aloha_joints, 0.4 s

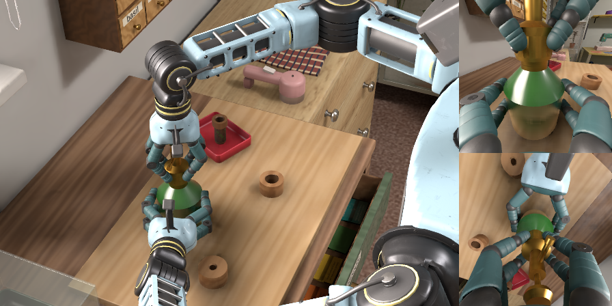R joints 90 24 -93 76 -91 86 -160, 550 -98 154, 3 -1 -100, 84 54 2, 17, tips 20 -15 129, 19 18 130, -19 19 131, -19 -18 130. L joints 64 22 -105 71 -140 -25 -62, 546 -94 72, 34 -93 -16, -94 -34 0, 76, tips 19 44 131, 19 -48 131, -19 -48 131, -19 45 131. Torso joints 764. Camera 22 765 1073, 33 -67 -66, -91 -42 -2
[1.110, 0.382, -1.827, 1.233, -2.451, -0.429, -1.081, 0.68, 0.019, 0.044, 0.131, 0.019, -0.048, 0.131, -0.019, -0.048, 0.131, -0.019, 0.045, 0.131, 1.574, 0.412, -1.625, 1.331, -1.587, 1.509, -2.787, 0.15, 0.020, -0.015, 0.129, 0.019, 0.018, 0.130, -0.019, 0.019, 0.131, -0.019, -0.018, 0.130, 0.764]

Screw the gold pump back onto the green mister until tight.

[1.111, 0.379, -1.829, 1.226, -2.451, -0.434, -1.076, 0.55, 0.019, 0.008, 0.124, 0.019, 0.007, 0.115, -0.019, 0.006, 0.115, -0.019, -0.007, 0.115, 1.563, 0.408, -1.630, 1.324, -1.599, 1.500, -2.599, 0.01, 0.018, 0.013, 0.113, 0.019, -0.024, 0.101, -0.019, -0.026, 0.100, -0.019, 0.024, 0.100, 0.764]
